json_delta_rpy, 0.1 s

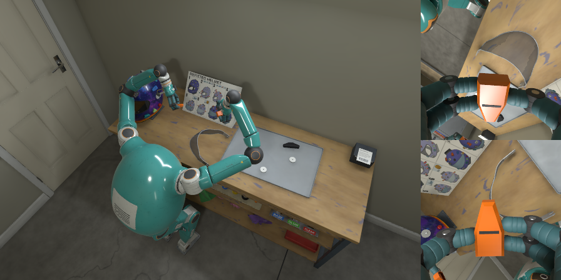R 492 -101 1142, 12 45 -89, -46 -77 -45, 24, tips 0 -23 129, 12 19 130, -12 19 130. L 397 137 1139, -9 -47 -88, 78 52 -36, 24, tips 0 22 129, 12 -19 130, -12 -19 130. Base. Camera -324 -715 2211, 47 40 -79, 60 -80 -5

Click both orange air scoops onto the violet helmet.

{"right": {"grip": 0.08}, "left": {"grip": 0.08}, "base": {"forward": 0.6, "left": 1.5, "turn_left": 0.1}}
